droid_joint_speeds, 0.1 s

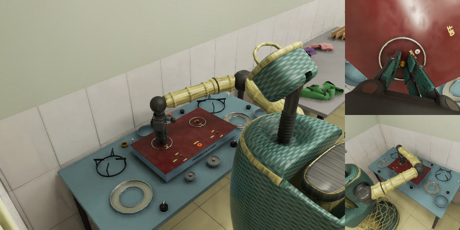R joints 92 24 85 99 -89 -86 -147, 720 54 100, 0 0 -100, -67 74 0, 20. Torso joints 608. Base. Camera -328 695 1080, 68 -47 -56, -60 -80 -6

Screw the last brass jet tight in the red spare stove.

[0.02, 0.00, -0.02, 0.00, 0.02, 0.01, -0.79, 0.82, -0.007, 0.000, 0.000, 0.00]
